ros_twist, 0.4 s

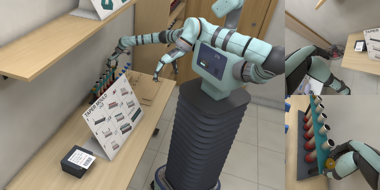R 308 -671 125, 0 0 -100, 100 -9 0, 28, tips 12 19 104, 20 58 105, 5 60 105. L 440 113 551, 0 0 -100, -100 0 0, 81, tips 13 10 103, 18 -89 104, 3 -90 105. Base. Camera 949 743 1067, -43 -67 -61, -86 51 5

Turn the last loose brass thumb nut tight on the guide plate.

right_twist: {linear: {x: -0.001, y: -0.002, z: 0.002}, angular: {x: -0.01, y: -0.01, z: -0.37}}
right_gripper: {position: 0.007}
right_thumb: {thumb_x: 0.005, thumb_y: 0.050, thumb_z: -0.017}
right_index: {index_x: -0.005, index_y: -0.020, index_z: -0.007}
right_middle: {middle_x: 0.000, middle_y: -0.019, middle_z: -0.010}
left_twist: {linear: {x: 0.000, y: 0.000, z: 0.000}, angular: {x: 0.00, y: 0.00, z: 0.00}}
left_gripper: {position: 0.081}
left_thumb: {thumb_x: 0.000, thumb_y: 0.000, thumb_z: 0.000}
left_index: {index_x: 0.000, index_y: 0.000, index_z: 0.000}
left_middle: {middle_x: 0.000, middle_y: 0.000, middle_z: 0.000}
cmd_vel: {linear: {x: 0.000, y: 0.000}, angular: {z: 0.000}}
